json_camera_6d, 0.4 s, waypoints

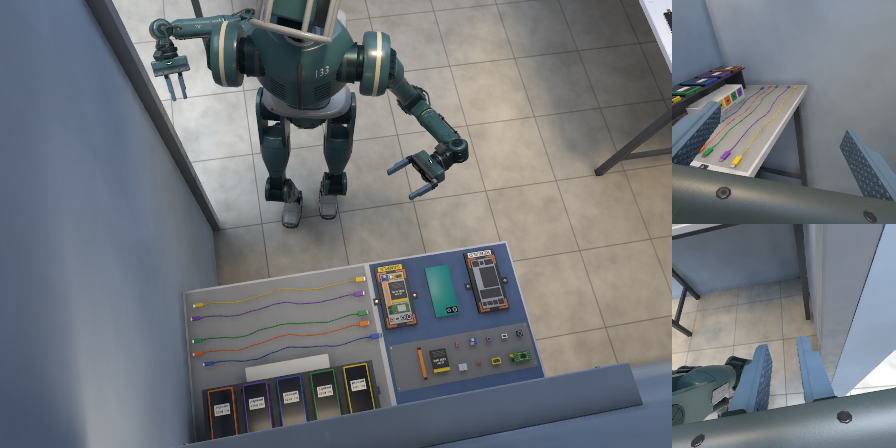R -514 -419 1699, 18 92 35, -96 23 -13, 24. L 199 -124 1571, -86 49 -14, -48 -66 58, 110. Base. Camera 2515, 5 -33 -94
{"right": {"position": [-0.514, -0.419, 1.699], "rotation": [0.198, 0.315, -0.928, -0.964, 0.233, -0.126], "gripper": 0.024}, "left": {"position": [0.199, -0.124, 1.571], "rotation": [-0.191, -0.563, -0.804, -0.478, -0.662, 0.577], "gripper": 0.110}, "base": [0.000, 0.000, 0.000]}

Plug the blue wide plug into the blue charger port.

{"right": {"position": [-0.514, -0.419, 1.699], "rotation": [0.198, 0.316, -0.928, -0.964, 0.232, -0.127], "gripper": 0.024}, "left": {"position": [0.200, -0.123, 1.571], "rotation": [-0.190, -0.563, -0.804, -0.478, -0.663, 0.576], "gripper": 0.110}, "base": [0.054, 0.054, -0.015]}
